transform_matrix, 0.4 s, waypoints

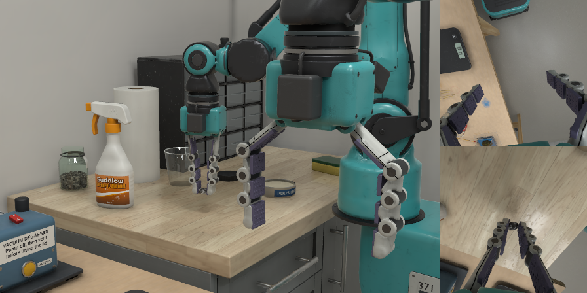R 146 -507 63, -2 0 -100, -26 97 0, 19. L 614 -27 188, 0 0 -100, 0 100 0, 116. Camera 1080 199 377, -80 -57 -20, -58 81 0
right matrix: -0.965 -0.261 -0.016 0.146 -0.261 0.965 -0.004 -0.507 0.017 0.001 -1.000 0.063; gripper: 0.019
left matrix: -1.000 0.000 -0.001 0.614 0.000 1.000 0.002 -0.027 0.001 0.002 -1.000 0.188; gripper: 0.116

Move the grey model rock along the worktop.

right matrix: -0.998 0.057 -0.006 0.231 0.057 0.998 0.002 -0.444 0.006 0.001 -1.000 0.054; gripper: 0.011
left matrix: -1.000 0.000 0.000 0.613 0.000 1.000 0.001 -0.028 0.000 0.001 -1.000 0.188
